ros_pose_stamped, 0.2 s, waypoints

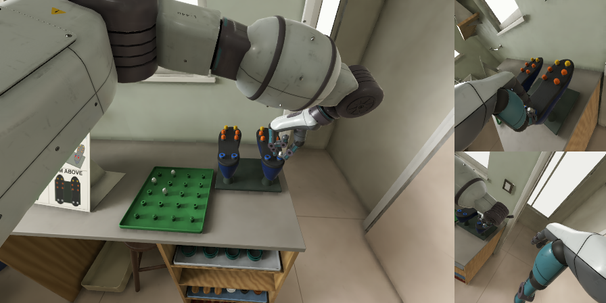R 469 -433 469, 0 0 -100, 100 0 0, 119, tips 21 -14 152, 30 130 154, 6 130 155. L 706 -144 177, 1 2 -100, -46 -89 -2, 2, tips 22 -42 152, 24 -74 154, 9 -56 78. Base. Head 3 36. Camera 243 4 514, 81 4 -59, 5 -100 0
right_pose: {position: {x: 0.4687, y: -0.4330, z: 0.4691}, orientation: {x: 0.707, y: 0.707, z: 0.000, w: 0.002}}
right_gripper: {position: 0.1190}
right_thumb: {thumb_x: 0.0213, thumb_y: -0.0136, thumb_z: 0.1519}
right_index: {index_x: 0.0299, index_y: 0.1296, index_z: 0.1536}
right_middle: {middle_x: 0.0057, middle_y: 0.1303, middle_z: 0.1545}
left_pose: {position: {x: 0.7059, y: -0.1435, z: 0.1772}, orientation: {x: -0.971, y: 0.238, z: -0.002, w: 0.010}}
left_gripper: {position: 0.0021}
left_thumb: {thumb_x: 0.0219, thumb_y: -0.0425, thumb_z: 0.1524}
left_index: {index_x: 0.0242, index_y: -0.0740, index_z: 0.1540}
left_middle: {middle_x: 0.0087, middle_y: -0.0559, middle_z: 0.0783}
base: {forward: 0.0000, left: 0.0000, turn_left: 0.000}
head: {pan: 0.053, tilt: 0.628}

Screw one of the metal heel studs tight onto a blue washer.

right_pose: {position: {x: 0.4688, y: -0.4329, z: 0.4693}, orientation: {x: 0.707, y: 0.707, z: 0.000, w: 0.000}}
right_thumb: {thumb_x: 0.0212, thumb_y: -0.0135, thumb_z: 0.1519}
right_index: {index_x: 0.0300, index_y: 0.1295, index_z: 0.1536}
left_pose: {position: {x: 0.7060, y: -0.1437, z: 0.1755}, orientation: {x: -0.963, y: 0.268, z: -0.003, w: 0.009}}
left_gripper: {position: 0.0000}
left_thumb: {thumb_x: 0.0249, thumb_y: -0.0584, thumb_z: 0.1473}
left_index: {index_x: 0.0269, index_y: -0.0584, index_z: 0.1484}
left_middle: {middle_x: 0.0087, middle_y: -0.0560, middle_z: 0.0782}
base: {forward: 0.0001, left: -0.0004, turn_left: 0.000}
head: {pan: 0.057, tilt: 0.628}
